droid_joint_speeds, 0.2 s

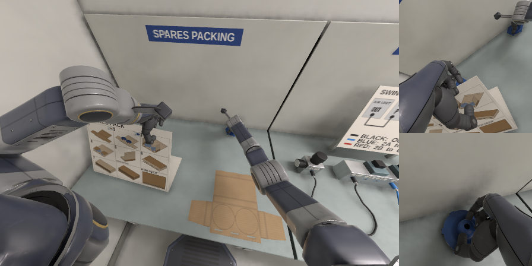R joints -9 58 -22 21 -14 -49 83, 744 -103 8, 21 22 -95, 72 -70 0, 16, tips 17 25 107, 17 66 108, 6 45 62, -10 43 56, -22 42 51. L joints 63 96 -55 130 83 -98 64, 377 196 333, 0 0 -100, -100 0 0, 29, tips 16 -17 107, 16 -77 108, 6 -44 75, -10 -40 66, -22 -39 60. Torso joints 649. Base. Camera 112 14 658, 66 11 -75, 16 -99 0

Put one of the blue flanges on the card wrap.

[0.04, -0.04, 0.01, 0.21, 0.03, -0.16, -0.09, 0.99, 0.000, 0.000, 0.000, 0.000, 0.000, 0.000, 0.000, 0.000, 0.000, 0.000, 0.000, 0.000, 0.000, 0.000, 0.000, 0.00, 0.00, 0.01, 0.01, 0.00, 0.00, 0.00, 0.70, 0.000, 0.000, 0.000, 0.000, 0.000, 0.000, 0.000, 0.000, 0.000, 0.000, 0.000, 0.000, 0.000, 0.000, 0.000, 0.000, 0.000, 0.000, 0.00]
